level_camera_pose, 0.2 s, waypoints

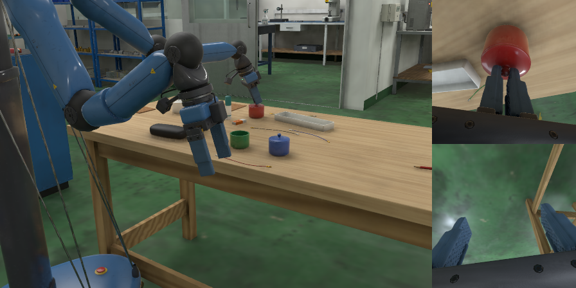R -9 301 804, 25 97 -9, 33 0 94, 94. L 160 378 1705, 36 93 9, -25 0 97, 10. Base. Camera 451, -1 31 95, 100 3 0
R498575451525597491533500594094 L540595676536593509475500597010 B500500500

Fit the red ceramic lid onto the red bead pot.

L540595676536593509475500597030
